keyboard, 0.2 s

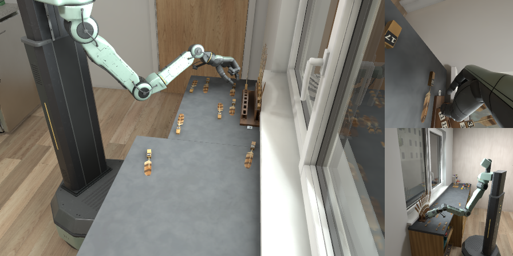R 229 814 1622, 56 71 -42, 69 -12 71, 16, tips 19 32 148, 20 81 149, 8 52 89, -13 49 80. Base. Camera 1643, 0 57 82, 100 -1 0

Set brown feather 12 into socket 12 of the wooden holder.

> a3 f1 w11 i11 e11 j5 x1
